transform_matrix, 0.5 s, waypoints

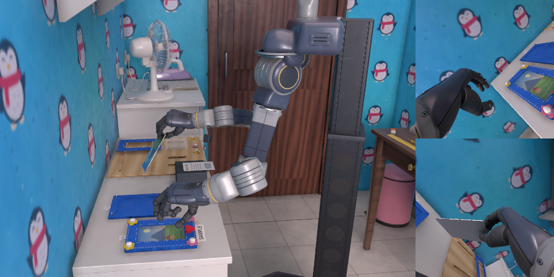R 499 93 200, 71 -17 -69, 68 44 59, 0, tips 15 41 124, 24 53 125, 7 53 125, -10 43 56, -22 42 51. L 280 520 143, 42 4 -91, -90 -8 -42, 30, tips 15 -24 124, 24 -69 125, 6 -70 126, -10 -40 67, -21 -39 60. Base. Camera -74 1280 640, 30 -90 -33, -95 -32 0
right matrix: -0.206 0.678 0.706 0.499 0.883 0.440 -0.165 0.093 -0.423 0.589 -0.689 0.200; gripper: 0.000; thumb: 0.015 0.041 0.124; index: 0.024 0.053 0.125; middle: 0.007 0.053 0.125; ring: -0.010 0.043 0.056; little: -0.022 0.042 0.051
left matrix: 0.088 -0.902 0.422 0.280 -0.996 -0.079 0.039 0.520 -0.002 -0.424 -0.906 0.143; gripper: 0.030; thumb: 0.015 -0.024 0.124; index: 0.024 -0.069 0.125; middle: 0.006 -0.070 0.126; ring: -0.010 -0.040 0.067; little: -0.021 -0.039 0.060
base: 0.000 0.000 0.000

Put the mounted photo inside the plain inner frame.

right matrix: -0.090 0.735 0.672 0.506 0.859 0.398 -0.321 0.240 -0.503 0.548 -0.668 0.184; thumb: 0.016 0.051 0.120; index: 0.023 0.048 0.123; middle: 0.006 0.047 0.122; ring: -0.010 0.044 0.056; little: -0.021 0.042 0.051
left matrix: 0.088 -0.902 0.423 0.279 -0.996 -0.079 0.038 0.520 -0.001 -0.425 -0.905 0.143; ring: -0.010 -0.041 0.067; little: -0.021 -0.039 0.059
